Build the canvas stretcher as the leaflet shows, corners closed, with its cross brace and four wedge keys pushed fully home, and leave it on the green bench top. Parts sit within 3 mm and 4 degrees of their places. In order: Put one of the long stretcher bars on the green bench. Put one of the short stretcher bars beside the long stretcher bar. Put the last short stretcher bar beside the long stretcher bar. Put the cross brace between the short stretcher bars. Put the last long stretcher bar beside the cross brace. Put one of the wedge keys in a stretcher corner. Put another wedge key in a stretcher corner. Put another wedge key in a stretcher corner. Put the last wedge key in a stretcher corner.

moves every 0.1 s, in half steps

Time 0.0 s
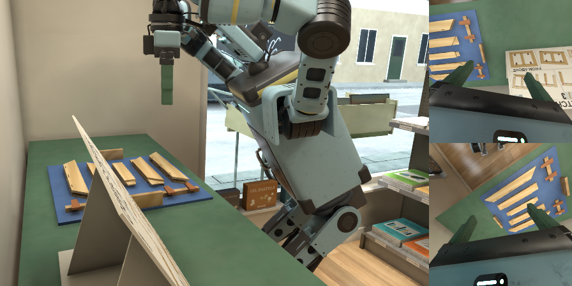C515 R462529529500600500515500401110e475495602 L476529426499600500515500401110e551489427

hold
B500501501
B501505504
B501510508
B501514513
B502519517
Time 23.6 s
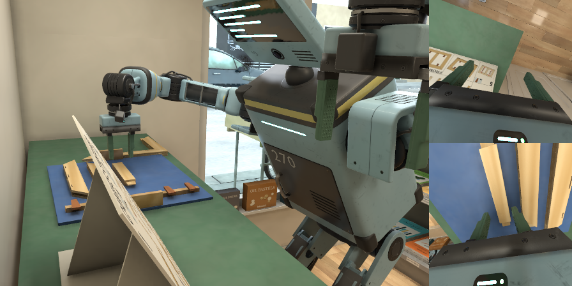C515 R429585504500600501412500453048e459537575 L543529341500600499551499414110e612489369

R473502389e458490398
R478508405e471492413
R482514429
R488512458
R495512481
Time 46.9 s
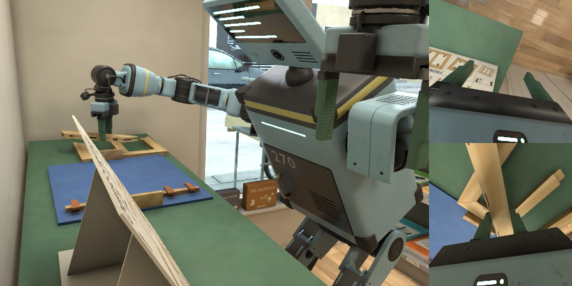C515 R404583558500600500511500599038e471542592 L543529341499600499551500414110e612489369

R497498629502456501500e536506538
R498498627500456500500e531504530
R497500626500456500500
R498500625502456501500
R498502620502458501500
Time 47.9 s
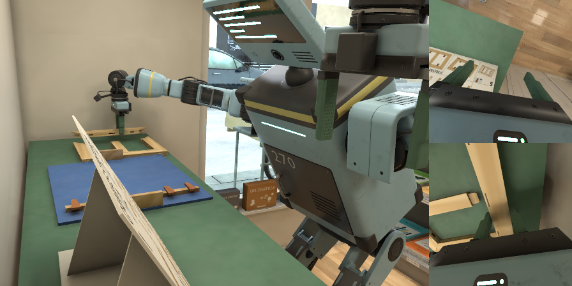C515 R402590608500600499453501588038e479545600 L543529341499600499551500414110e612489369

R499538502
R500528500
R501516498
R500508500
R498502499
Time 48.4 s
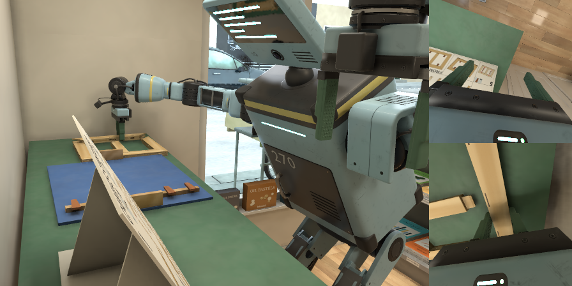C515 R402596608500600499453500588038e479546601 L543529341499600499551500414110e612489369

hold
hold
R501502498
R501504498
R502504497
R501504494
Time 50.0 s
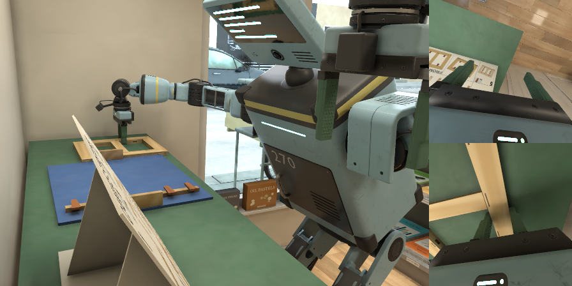C515 R407598598500600500453500588038e484546605 L543529341500600499551500414110e612489369

hold
hold
hold
R501500498500500500510
hold
hold
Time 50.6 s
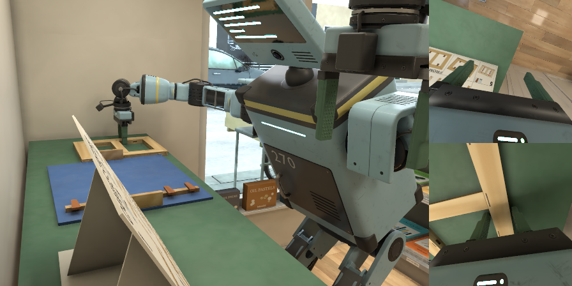C515 R407597598499600500453500588048e485546605 L543529341499600499551500414110e612489369

hold
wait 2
R500490500
R500478500
R499460497
R500448493500498500500
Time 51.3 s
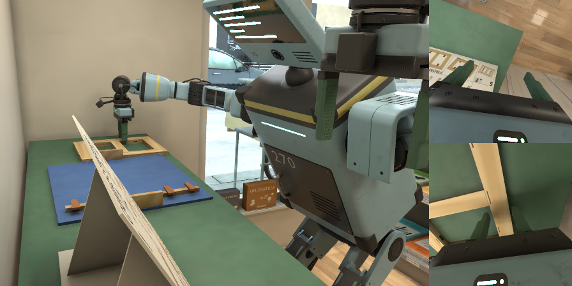C515 R407593598499600500453500588048e484546605 L543529341500600499551500414110e612489369

R504446474500492500500
R509452454500486500482
R513470424500478500500
R517486401500472500500
R519498386500468500500
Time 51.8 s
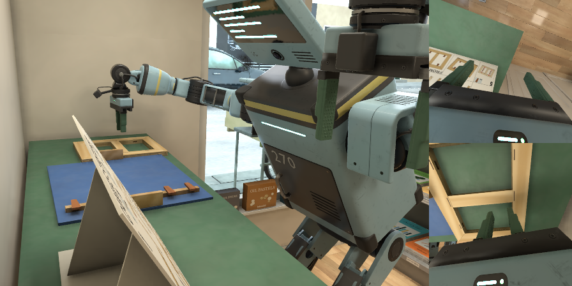C515 R410582582499600500439499579030e483545604 L543529341500600499551500414110e612489369

R521504375498464499500
R523506372499464497500e471492478 Le500502500
R522506373501464498500
R522504369500462500500
R523508372498464499500
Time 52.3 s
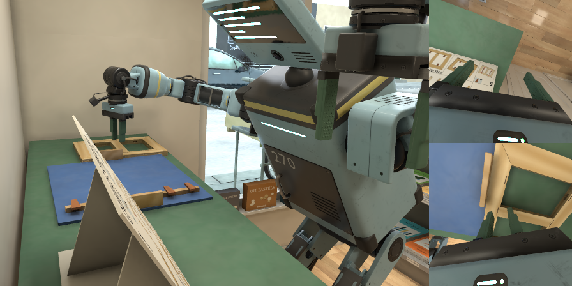C515 R417584548499600500416499554030e475543597 L543529341500600499551500414110e612490369

R522506373498464499500
R522504373498464499500
R522504373498464499500e449488437
R521506375498464499500e452486429
R522506373500464500500
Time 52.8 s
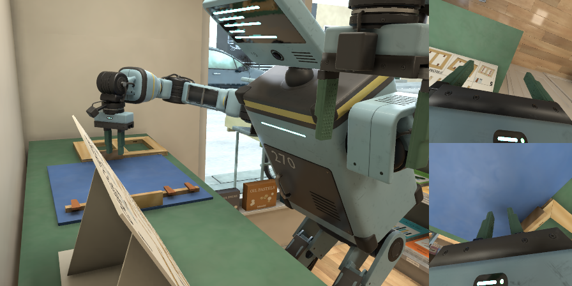C515 R423585513500600500403500523030e462541580 L543529341500600499551500414110e612489369

R522506373500464500500
R522504373500464500500
R521504375497464501500
R522506373497464501500e473494400
R521506375500464500500e480492390
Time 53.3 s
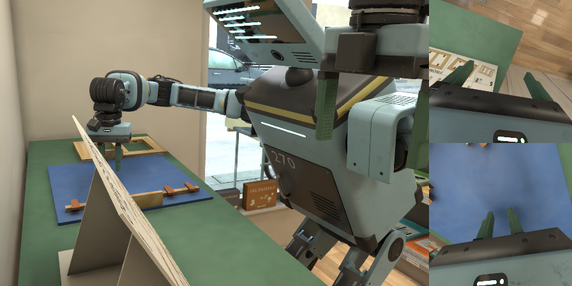C515 R430587478500600499401500488030e452540553 L543528341500600499551500414110e612489369

R523504376500464500500e487492385
R523506376500464500500e496502386
R520504388499468502500e503502397
R517504405499474502500e509500407
R511502434499482502500
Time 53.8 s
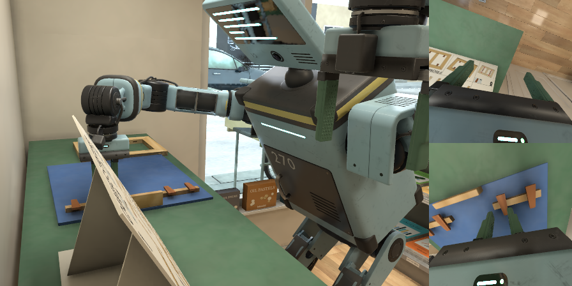C515 R436588450500600500408500460030e451539523 L543529341500600499551500414110e612490369

R507500457497488501500
R502504480498494499500
hold
hold
hold
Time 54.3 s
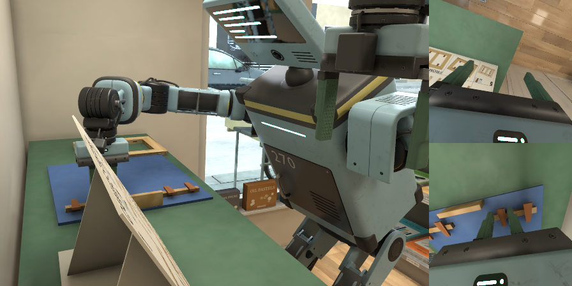C515 R437588442500600500412500453030e452539517 L543529341500600499551500414110e612489369

R500506500
R500512500502500501500
R499520502
R500524500
R502522501
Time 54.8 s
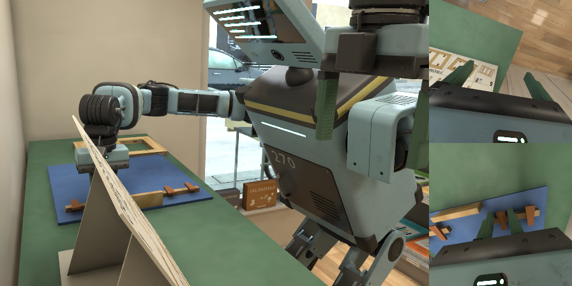C515 R437593442500600500412500453030e452541517 L543529341499600499551500414110e612489369

R502514501
R500506500
hold
R500500500500500500470
hold
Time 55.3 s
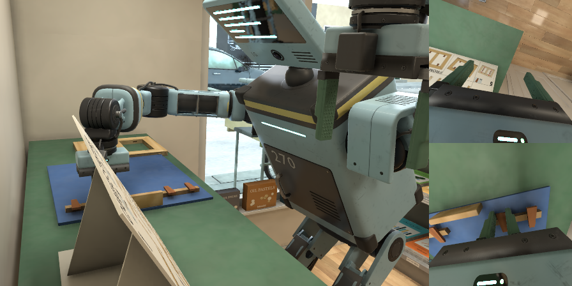C515 R437594442500600500412500453019e452542518 L543529341499600499551500414110e612489369

hold
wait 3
R499492502500502500509
R496484507500504500500
R492478521500516500500
R488476539500530500509
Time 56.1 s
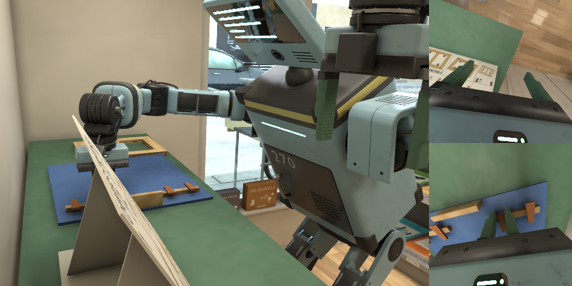C515 R437592443500600500410500456019e452541519 L543529341499600499551500414110e612489369

R479478562500548500500
R473484580500562500500
R470490589500570500500
R467494594500574500500
R466496596500576500500e504496584
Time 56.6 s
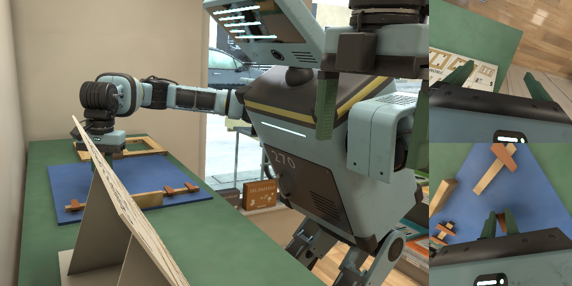C515 R429587465500600500401500515019e450539539 L543529341499600499551500414110e612489369

R468496597501576498500e508496580
R469494595501574498500e511496574
R467494594500574500500
R469498595500574500500
R466492596500576500500
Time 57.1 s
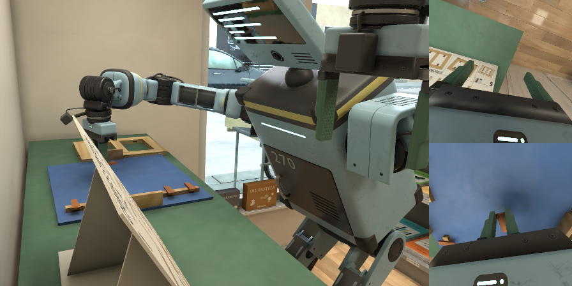C515 R420586489500600500430500571019e454539561 L543529341500600499551500414110e612490369

R466494596502576501500
R467494594502574501500
R469494595500574500500
R468496597500576500500e523500551
R466496596502576501500e526496541
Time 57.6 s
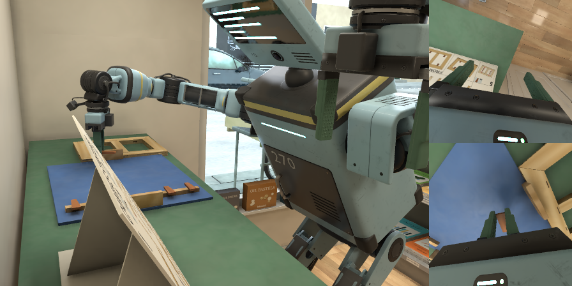C515 R410584518500600500502500600019e460540576 L543528341499600499551500414110e612490369

R467496594502574501500
R467496594500574500500
R467494594500574500500
R468496593502572501500
R471498588502568501500
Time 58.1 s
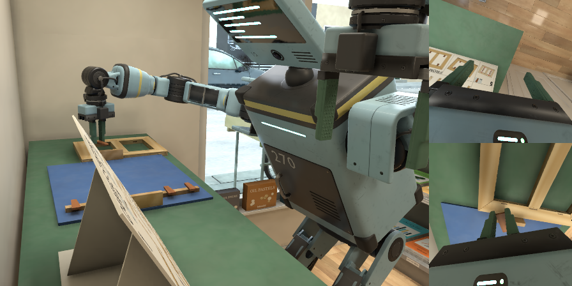C515 R401583543500600500567500574019e465541585 L543529341499600499551500414110e612489369

R476508574500558500500
R482520554500544500500
R487532534502526501500
R495542516502512501500
R499544506
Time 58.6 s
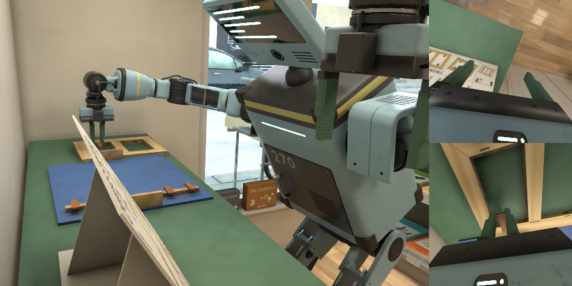C515 R396589557500600501589500546019e467543587 L543529341499600499551500414110e612489369

R499538502
R500526500
R501518498
hold
R500502500
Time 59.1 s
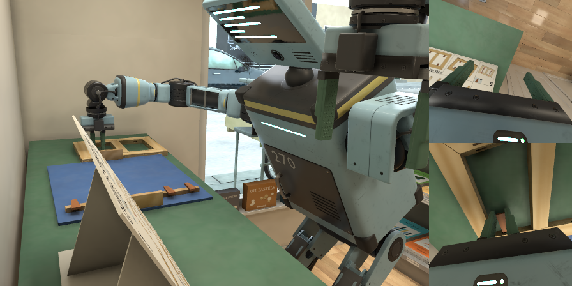C515 R396596557499600501589500546019e467545588 L543529341499600499551500414110e612489369

hold
hold
R498502499
R499506497
R500506496500502500500
R502504492
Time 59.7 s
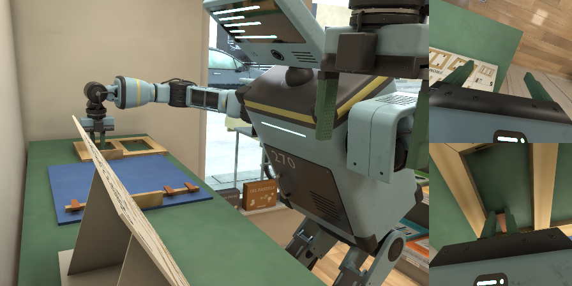C515 R396597556499600501589500546019e467545588 L543529341500600499551500414110e612489369

R504502489
R507502488
R509500485e499490502
R510500480e500490500
R509498482e500496500
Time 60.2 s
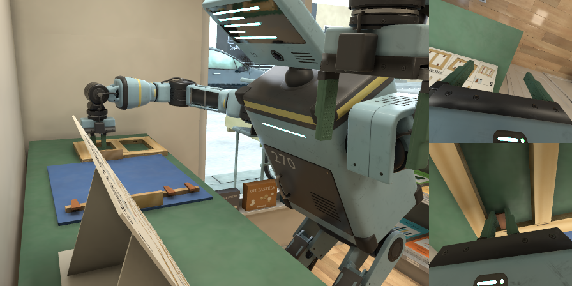C515 R398597552499600501589500545019e467544588 L543529341500600499551500414110e612490369

R506500485e501504498
R506500490e498504499
R503502495
hold
hold
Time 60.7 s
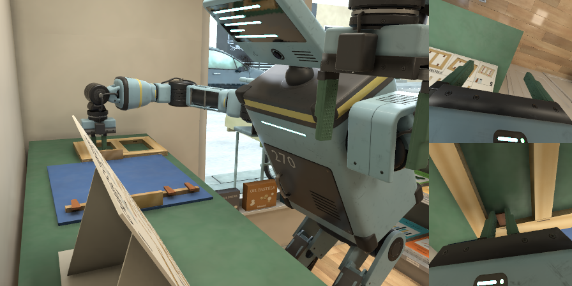C515 R399597550499600501589500545019e467544588 L543529341500600499551500414110e612489369

R500498500500500500510
R500500500500500500509
hold
R500500500
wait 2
R500490500
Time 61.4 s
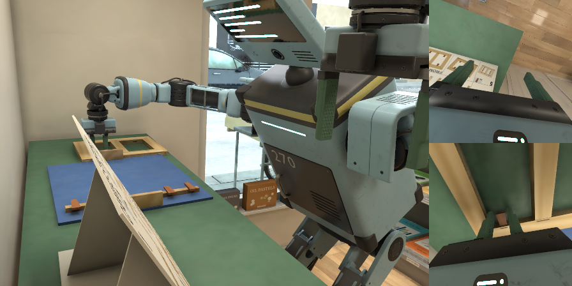C515 R399597550499600501589500545028e467544588 L543529341499600499551500414110e612489369

R501478498
R502464492
R504454481
R509456458
R512464433
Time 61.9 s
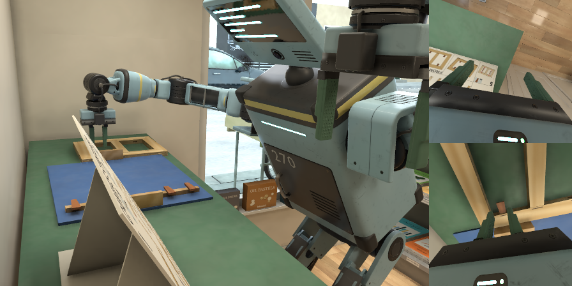C515 R400589547499600501589500545028e466542586 L543529341499600499551500414110e612489369

R517478405e473486463
R519492386e469488454
R523498376e466490444
R525500373498498499500e465492437
R525500373e464490427
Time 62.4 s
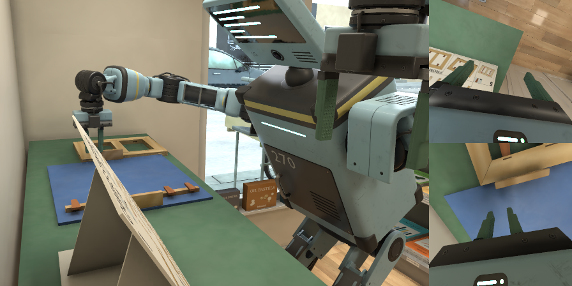C515 R406585515499600501589500546028e458539572 L543529341500600499551500414110e612489369

R525500373
R523498372
R525500373
R524502374
R524500374
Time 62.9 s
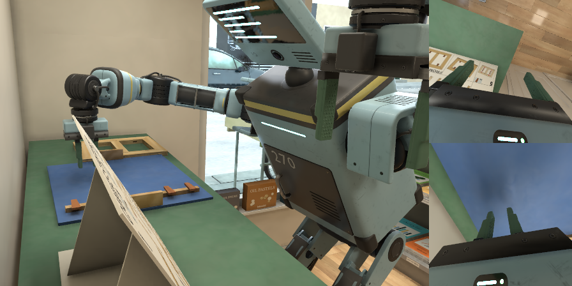C515 R414585480500600501589500546028e451538547 L543529341500600499551500414110e612489369

R525498373500498500500
R524500374
R524502374e513494384
R521504382e523492388
R520508400
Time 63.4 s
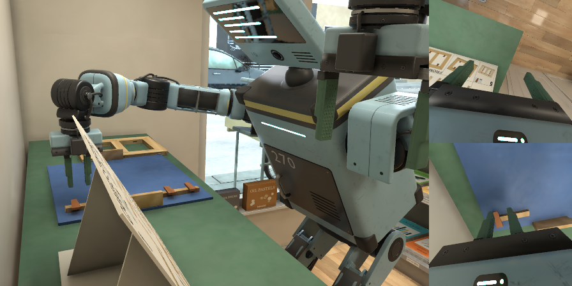C515 R421585446500600501588499547028e453536515 L543529341500600499551500414110e612489369

R515514425
R509516454
R503510476
R500506493
hold
